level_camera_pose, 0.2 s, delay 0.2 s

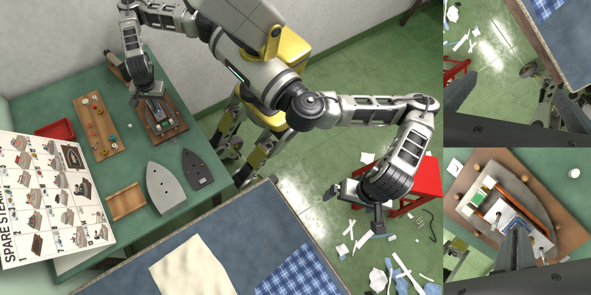R -265 788 554, 0 100 0, -100 0 8, 4. L 347 716 162, 0 100 0, -95 0 30, 110. Base. Camera 863, -1 90 43, 100 1 0
R434697388500600500400500508004 L587679290500600500405500530110 B500500500

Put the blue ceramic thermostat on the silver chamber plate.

R434697388500600500400500508018
